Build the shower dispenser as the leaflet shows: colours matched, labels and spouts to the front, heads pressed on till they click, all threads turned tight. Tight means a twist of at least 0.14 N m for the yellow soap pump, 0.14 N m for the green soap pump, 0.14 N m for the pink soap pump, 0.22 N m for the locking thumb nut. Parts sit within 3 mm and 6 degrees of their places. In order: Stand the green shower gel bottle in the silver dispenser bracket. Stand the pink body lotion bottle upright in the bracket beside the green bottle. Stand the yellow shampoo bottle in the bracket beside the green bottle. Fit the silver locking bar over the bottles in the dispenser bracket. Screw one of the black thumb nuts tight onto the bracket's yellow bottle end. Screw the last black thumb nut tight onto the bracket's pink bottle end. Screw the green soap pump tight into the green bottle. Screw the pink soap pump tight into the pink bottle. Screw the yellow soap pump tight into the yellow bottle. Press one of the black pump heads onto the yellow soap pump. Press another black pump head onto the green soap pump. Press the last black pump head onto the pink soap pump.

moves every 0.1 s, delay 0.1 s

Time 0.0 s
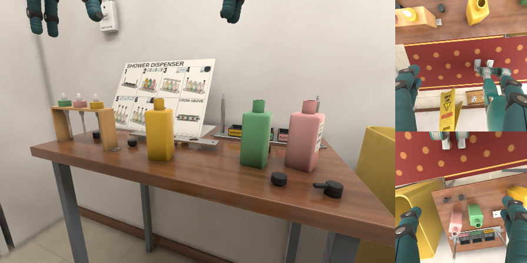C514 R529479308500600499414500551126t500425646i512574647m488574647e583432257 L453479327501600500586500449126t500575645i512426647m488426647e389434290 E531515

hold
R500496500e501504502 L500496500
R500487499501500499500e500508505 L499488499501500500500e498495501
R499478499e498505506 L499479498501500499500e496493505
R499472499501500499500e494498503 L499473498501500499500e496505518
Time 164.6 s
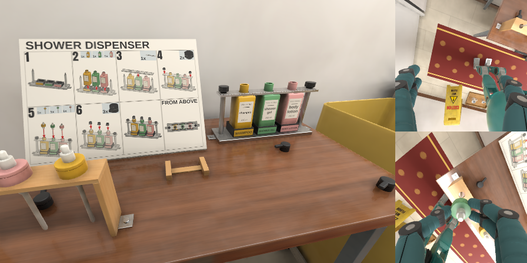C526 R425509290500600500530500595025t500477645i512519646m488519646e500453293 L387476238500600501589500545126t500575645i512426647m488426647e375452171 E473527

R517466518500498500500
R528478530500496500500
R536484539500494500500
R542487542500493500500
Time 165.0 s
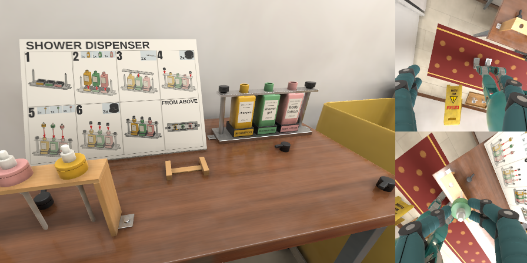C526 R436497302499600501524500597025t500477645i512519646m488519646e511447301 L387476238500600501589499545126t500575645i512426647m488426647e375452171 E473527

R544489542500493499500
R545491541500494499500
R546492541500494500500
R548494541500493500500
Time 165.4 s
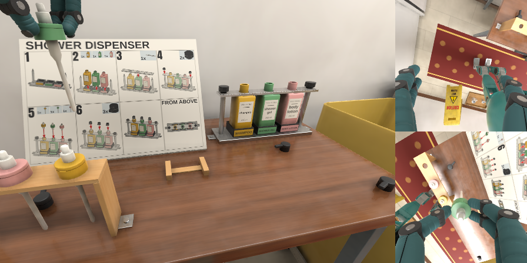C526 R456493320499600500515500599025t500477645i512519646m488519646e530446311 L386476238500600501589499545126t500575645i512426647m488426647e375452171 E473527

R549494539500493499500
R549495538500493499500
R549495537500493500500
R550496536500494500500
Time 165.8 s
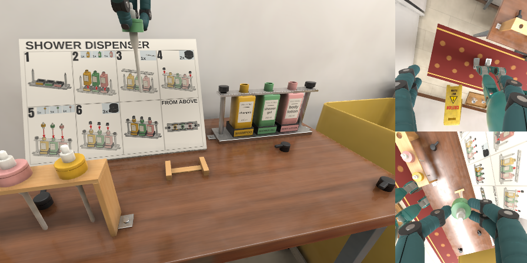C526 R477491337499600500504500600025t500477645i512519646m488519646e548447316 L386476238500600501589499545126t500575645i512426647m488426647e375452171 E473527

R551496536500494499500
R551497535500493499500
R552497534500493499500
R553497532500493500500
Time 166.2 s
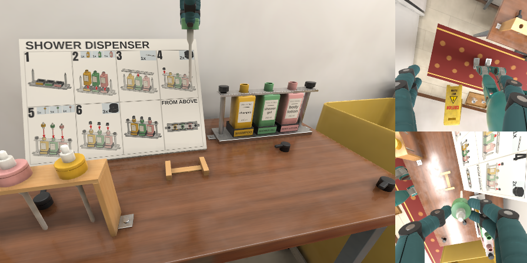C526 R499489352500600500494500600025t500477645i512519646m488519646e564447316 L386476238500600501589499545126t500575645i512426647m488426647e375452171 E473527

R554498532501493500500
R554499530501493499500
R555500529500494499500
R554501528500494500500
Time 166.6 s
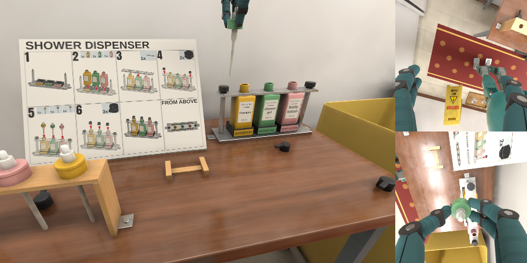C526 R523489365500600500484500599025t500477645i512519646m488519646e576448315 L386476238500600501589499545126t500575645i512426647m488426647e375452171 E473527

R552502526500493500500
R546504521501494499500
R537506516501496499500
R525507510
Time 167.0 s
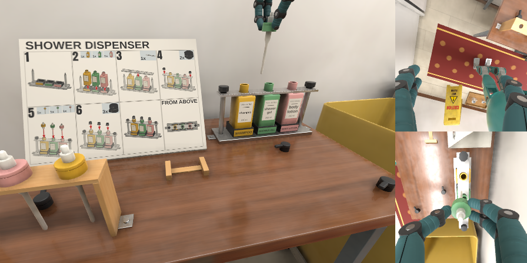C526 R543491375500600500476500597025t500477645i512519646m488519646e583449313 L387476238500600501589499545126t500575645i512426647m488426647e375452171 E473527

R514506506500499500500
R506505503
hold
hold
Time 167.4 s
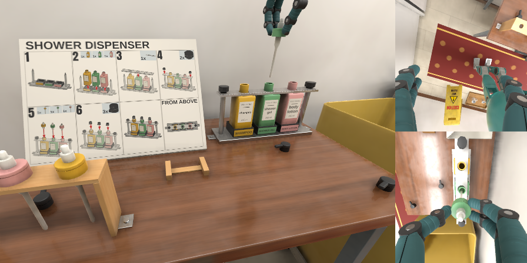C526 R547493377500600500475500597025t500477645i512519646m488519646e584450313 L387476238500600501589500545126t500575645i512426647m488426647e375452171 E473527

hold
R500504501
R500509501
R500511501
R500510501e503500499
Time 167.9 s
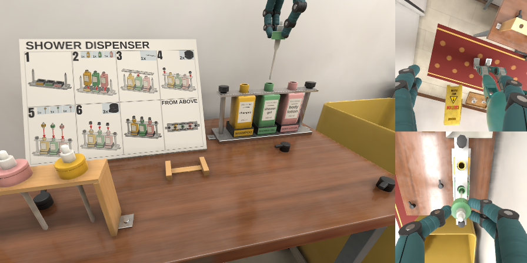C526 R547495377500600500475500597025t500477645i512519646m488519646e584451313 L387476238500600501589500545126t500575645i512426647m488426647e375452171 E473527

R500510500
R500511500
R500513500
R500517501
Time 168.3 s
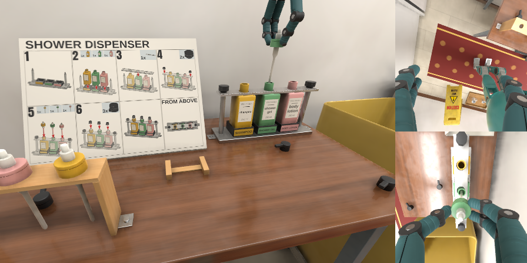C526 R547499377500600500475500597025t500477645i512519646m488519646e586452313 L387475238500600501589500545126t500575645i512426647m488426647e375451171 E473527

R500522501
R499525501
R500524500
R500519500
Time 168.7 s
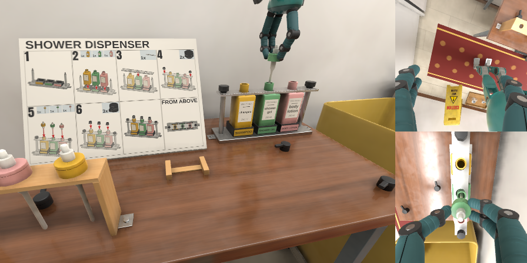C526 R547509377500600500475500597025t500477645i512519646m488519646e587456313 L387476238500600501589500545126t500575645i512426647m488426647e375451171 E473527

R500513500
R500509500
R500505500
hold
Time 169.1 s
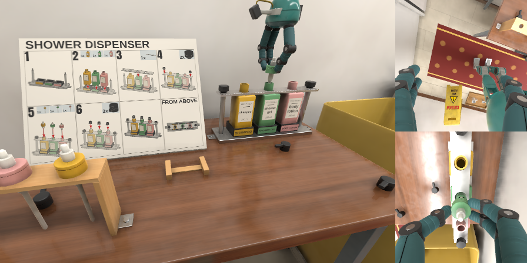C526 R547515377500600500475500597025t500477645i512519646m488519646e587458313 L386476238500600501589500545126t500575645i512426647m488426647e375451171 E473527

hold
hold
R500509501
R500518501
R500516501
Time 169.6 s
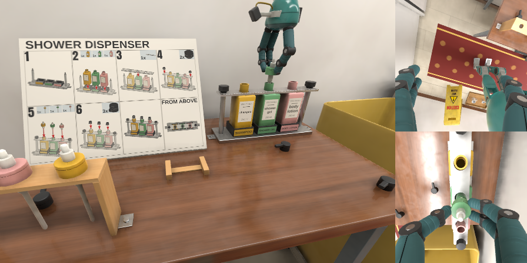C526 R547517377500600500475500597025t500477645i512519646m488519646e587459314 L387476238500600501589500545126t500575645i512426647m488426647e375451171 E473527

R500507501
R500504500
R500505499
R500505500
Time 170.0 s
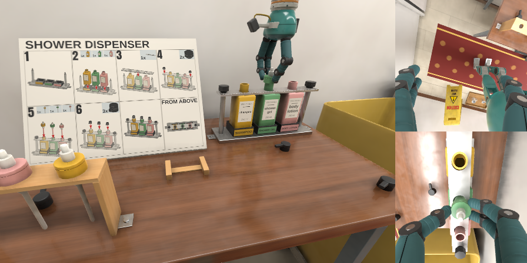C526 R547521377500600500475500597025t500477645i512519646m488519646e587461314 L387476238500600501589500545126t500575645i512426647m488426647e375451171 E473527

R500504500
hold
hold
R500501500500514500500
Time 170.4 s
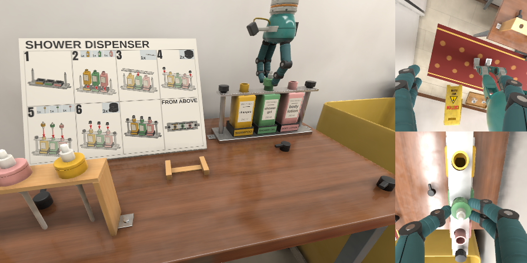C526 R547522377500600500475500597025t500477645i512519646m488519646e587461314 L387476238500600501589500545126t500575645i512426647m488426647e375451171 E473527

R500501500500529500500
R500501500500542500500
R500501500500551500500
R500501500500556500500
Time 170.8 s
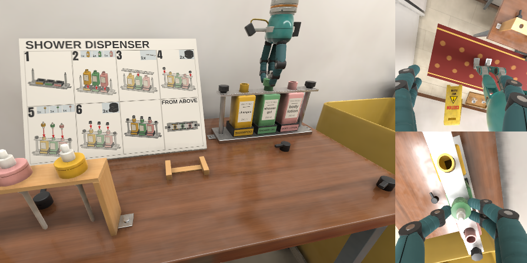C526 R547523377500600500522500597024t500477645i512519646m488519646e587461314 L387476238500600501589500545126t500575645i512426647m488426647e375451171 E473527

R500501500500557501500t500512496i500491497m500491497
R500500500500557501500t500514495i500490497m500489497
R500500500500556501500t500515494i500489496m500488496
R500501500500556501500
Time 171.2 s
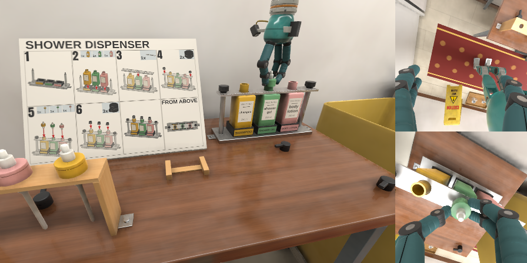C526 R547523377500600500588500548024t500477645i512518646m488519646e587461314 L387476238500600501589499545126t500575645i512426647m488426647e375451171 E473527

R500501500500557501500
R500500500500557500500t500513496i500490497m500489497e498496500
R500500500499556500500t500515495i500489497
R499501500500556501500
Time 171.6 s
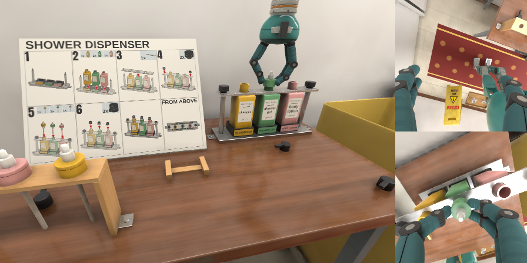C526 R547523377501600500594499466024t500477645i512518646m488519646e587460314 L387475238500600501589500545126t500575645i512426647m488426647e375451171 E473527

R499501500500557501500m500488496
R500500500500557501500
R500501501500557501500
R499501501500556501500
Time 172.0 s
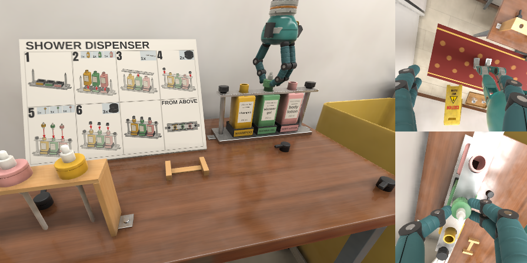C526 R547523377500600500537500407024t500477645i512518647m488519646e587460314 L387476238500600501589499545126t500575645i512426647m488426647e375452171 E473527

R499501500500557500500
R500501500500557500500
R500501501500556501500
R500501501500557501500e499496500
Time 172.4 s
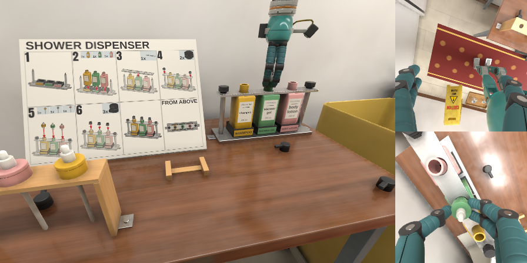C526 R547523377501600501455501411024t500477645i512518647m488519646e587460314 L386476238500600501589499545126t500575645i512426647m488426647e375452171 E473527

R500501501500557501500
R500501501500557501500
R500501500499556501500
R500501500499557500500
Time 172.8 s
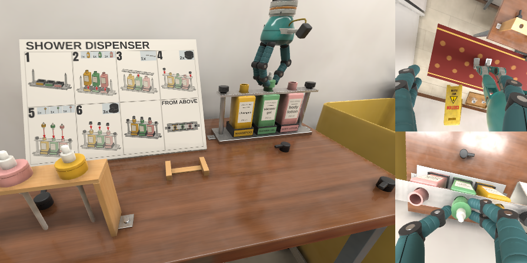C527 R549530374500600501403500475024t500477645i512518647m488519646e588466310 L388483235500600501589500545126t500575645i512426647m488426647e376459169 E473527

R500501501500556500500
R500501501500549500500
R501501500500538501500
R500500500500522501500
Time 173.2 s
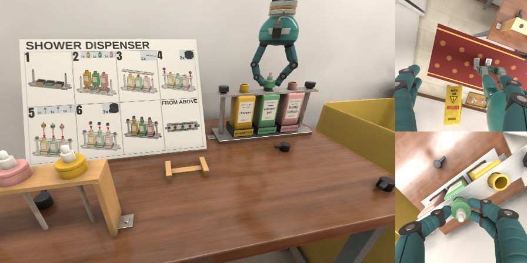C526 R547523378501600500413500549024t500477645i512518647m488519646e586459314 L387476238500600501589499545126t500575645i512426647m488426647e375452171 E473527

R500500500500508500500
Rt500510497i500492498m500492498
hold
Rt500508498i500494498m500494498
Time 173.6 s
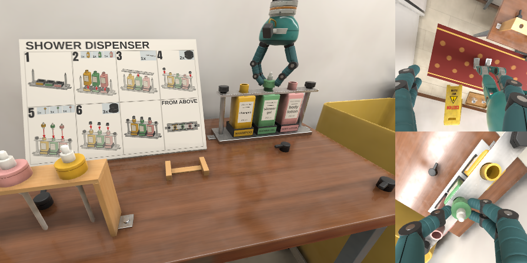C526 R547523377500600500420500560024t500477645i512519647m488519647e586458314 L386476238500600501589499545126t500575645i512426647m488426647e375452171 E473527

Rt500503499i500498499m500498499
R500501500500499500500t500499500i500501500m500501500
R500500500500497500500t500498500i500502500m500502500
R500500500500493500500t500497500i500503500m500503500
R501500500500483500500t500496500i500504500m500504500
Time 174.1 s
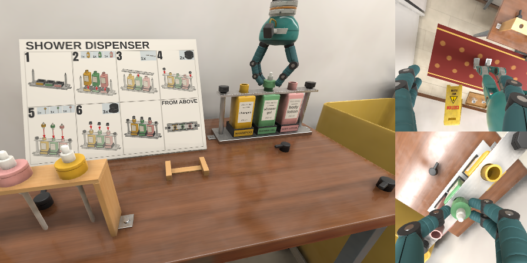C526 R547523377500600500417500555029t500474645i512521647m488521647e586459314 L387476238500600501589500545126t500575645i512426647m488426647e375452171 E473527

R501499500500473500500
R501499500500461499500t500499500i500505500m500504500
R500499500500451499500t500501500m500503500
R500500500500447500500
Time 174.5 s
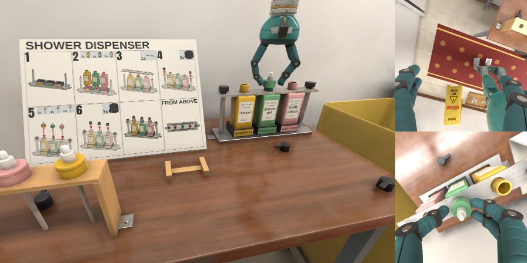C526 R547523377501600500400501503036t500472645i512526647m488525647e586459314 L387476238500600501589500545126t500575645i512426647m488426647e375452171 E473527

R500500501500446500500
R500500501501446499500
R500500501501447499500e500498500
R500500500500447499500
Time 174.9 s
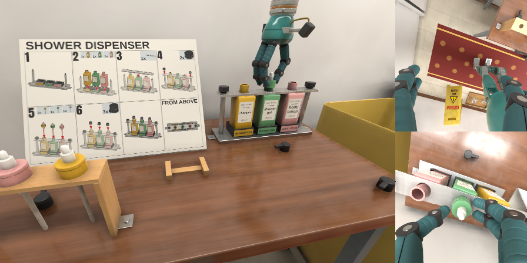C526 R547523378500600501429501430036t500473645i512527647m488526647e586459314 L387476238500600501589500545126t500575645i512426647m488426647e375452171 E473527

R499500500500446499500
R499500500500446500500
R500500500500446500500
R500500500500447499500
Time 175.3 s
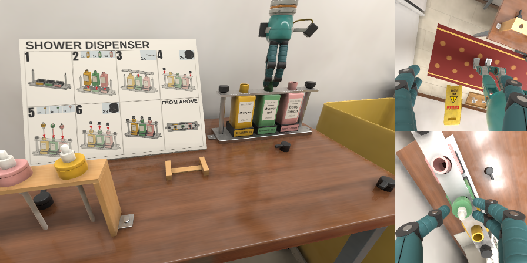C526 R547523378500600500501500400036t500473645i512527647m488526647e586460314 L387476238500600501589500545126t500575645i512426647m488426647e375452171 E473527

R499500500500446499500
R499500500500446500500
R499500500500446500500
R500500500501447499500
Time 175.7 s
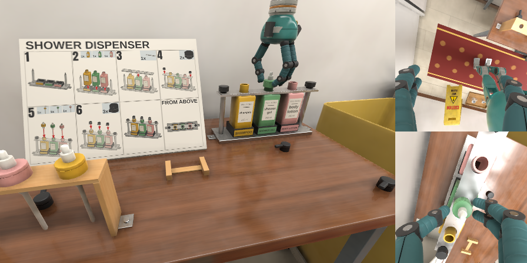C526 R546523378500600500573500431036t500473645i512527647m488526647e586460314 L387476238500600501589500545126t500575645i512426647m488426647e375452171 E473527

R500501499501447499500
R500500499500454500500
R500500500500463500500
R499500500500479500500
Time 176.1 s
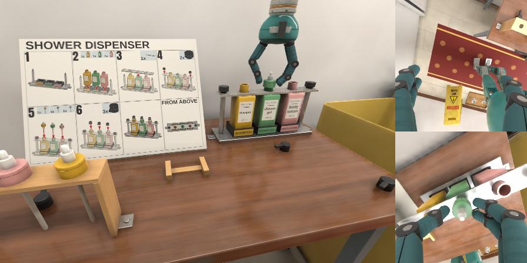C526 R546523377500600500600500493036t500473645i512527647m488526647e587461314 L387476238500600501589500545126t500575645i512426647m488426647e375452171 E473527

hold
R500500500
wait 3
Rt500505500i500494500m500494500
hold
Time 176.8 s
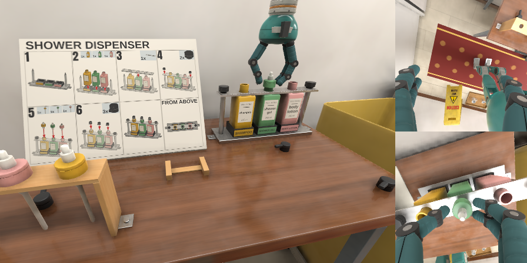C526 R546523377500600500600500499036t500473645i512527647m488526647e586461314 L387476238500600501589500545126t500575645i512426647m488426647e375452171 E473527

Rt500505500
Rt500505500i500494500m500494500
Rt500499500i500494500m500499500
Rt500501499i500499499m500498499
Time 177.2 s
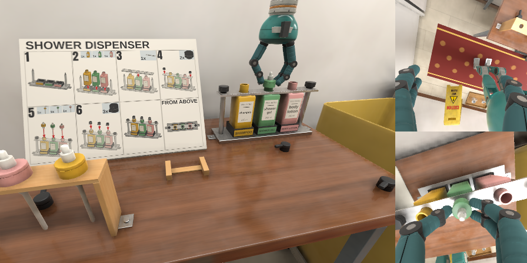C526 R546523377500600500600500499027t500477646i512520647m488521647e586461314 L387476238500600501589500545126t500575645i512426647m488426647e375452171 E473527

Rt500507498i500496498m500495498
Rt500513496i500494497m500492497
Rt500515495i500491497m500490497
Rm500489496
R500500500500507500500i500491497
R500500500500519500500
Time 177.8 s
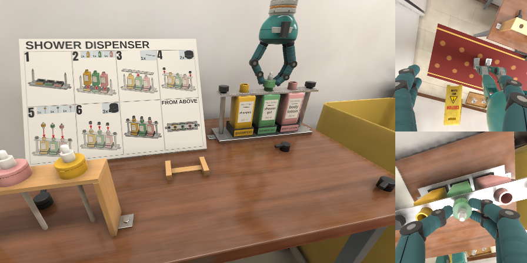C526 R546523377500600500600500498024t500479645i512520646m488521647e586461314 L387476238500600501589500545126t500575645i512426647m488426647e375452171 E473527

R500500500500533500500m500489497e499496500
R500500500500545500500
R500500501500552501500
R500500501500554501500
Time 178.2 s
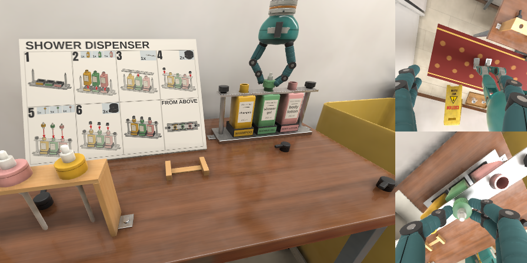C526 R546523378500600501579500438024t500479645i512520646m488521647e586460314 L387476238500600501589500545126t500575645i512426647m488426647e375452171 E473527

R500500500500555500500
R501500500499555500500
R501500500499555501500
R500500500500555501500
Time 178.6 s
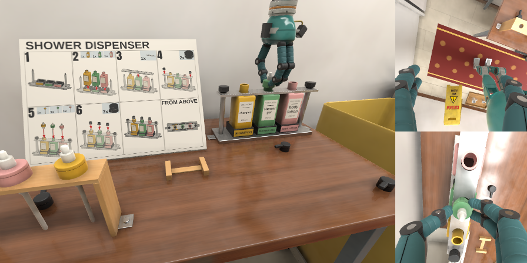C526 R547523378500600500519500402024t500479645i512520646m488521647e586460314 L386476238500600501589500545126t500575645i512426647m488426647e375452171 E473527

R500500500500555500500
R500500500500554500500
R500500500500554501500
R500500500500554501500e501495500
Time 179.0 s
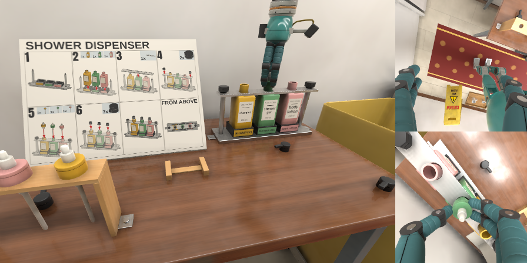C526 R547523378501600500441501419024t500479645i512520646m488521647e586460314 L386476238500600501589500545126t500575645i512426647m488426647e375452171 E473527

R500500500500555501500
R500500500500555501500
R500500500500554501500
R500500500499555501500
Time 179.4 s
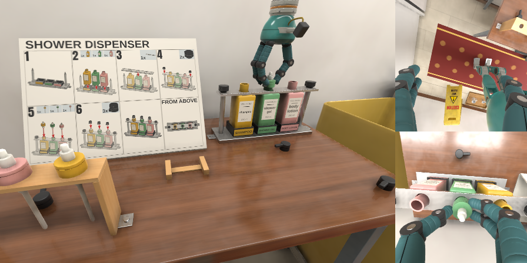C526 R547523377500600501401500488024t500479645i512520646m488521647e587458314 L386475238500600501589500545126t500575645i512426647m488426647e375451171 E473527

R500500500499550501500
R500500500500542500500
R500500500500530500500
R500500500500514500500
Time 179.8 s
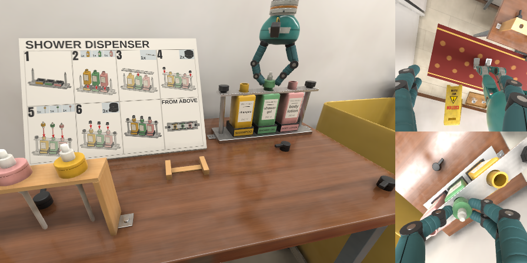C526 R547523377501600500415500553024t500479645i512520646m488521647e586458314 L387475238500600501589500545126t500575645i512426647m488426647e375451171 E473527

hold
hold
Rt500509497i500493498m500491497
R500500500500499500500t500503499i500498499m500497499
R500500501500496500500t500499500i500501500m500501500
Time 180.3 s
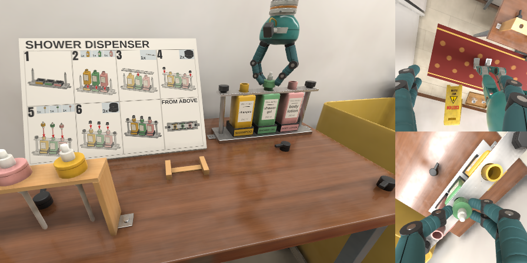C526 R547523377501600500419501559024t500479645i512520646m488521647e586458314 L387476238500600501589500545126t500575645i512426647m488426647e375451171 E473527

R500500501500493500500t500498500i500502500m500502500
R500500500500484500500t500497500i500503500m500503500
R501500500500473500500t500497500i500504500m500504500
R501500501500460500500t500497500m500504500
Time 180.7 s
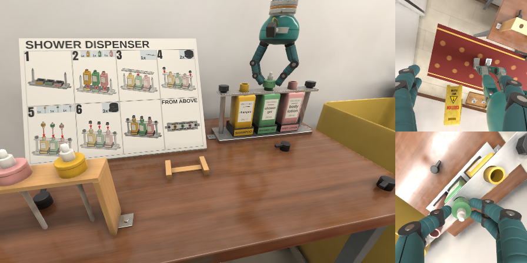C526 R547523377501600500410501543030t500475645i512522646m488523647e586458314 L387476238500600501589500545126t500575645i512426647m488426647e375451171 E473527

R500500501500451500500i500503500m500503500
R499500500500447500500t500499500
R500500500501446500500
R500500501501447500500i500501500
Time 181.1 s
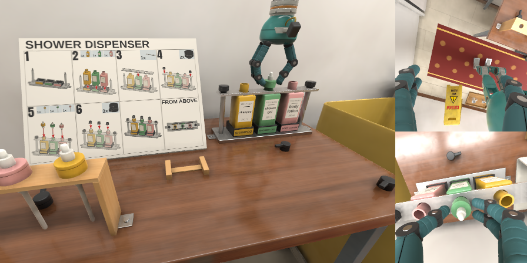C526 R547523377500600500404500472036t500473645i512525646m488526647e587459314 L387476238500600501589499545126t500575645i512426647m488426647e375451171 E473527

R500500501500447499500
R499500500500446499500
R499500500500446499500e498498500
R500500500500446499500
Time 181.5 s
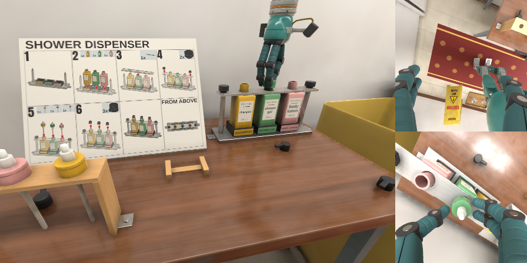C526 R547523378500600500454500411036t500473645i512526646m488527647e586459314 L386476238500600501589500545126t500575645i512426647m488426647e375451171 E473527

R500499501501446500500
R500501500500446500500
R499500500500446499500
R499500500500447499500
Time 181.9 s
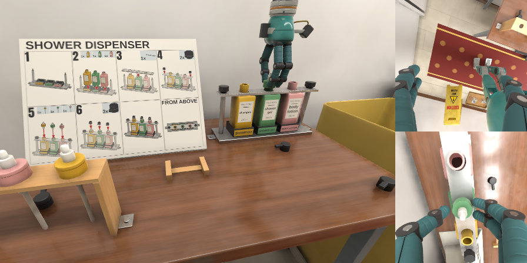C526 R547523378500600500532500405036t500473645i512526647m488527647e586460314 L387476238500600501589499545126t500575645i512426647m488426647e375452171 E473527

R499500499500447500500
R500500499500446500500
R500500500501447500500
R500500500501454500500
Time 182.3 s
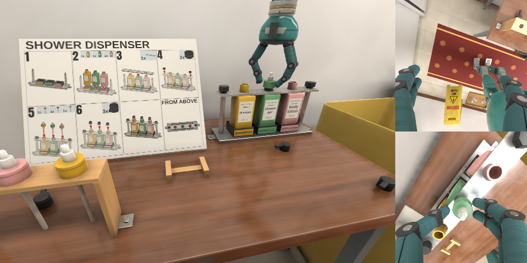C526 R546523378500600500590500457036t500473645i512526646m488527647e586461314 L387476238500600501589499545126t500575645i512426647m488426647e375451171 E473527

R500500500500464499500
R500500500500479499500
hold
R500500500500499500500
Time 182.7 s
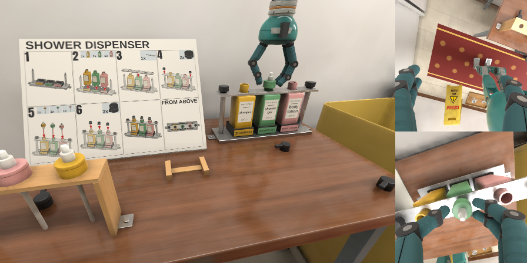C526 R546523378501600500600499500036t500473645i512526646m488527647e586461314 L386476238500600501589500545126t500575645i512426647m488426647e375451171 E473527

hold
hold
Rt500504500i500496500m500495499
Rt500505500i500495500m500494499
Rm500494500
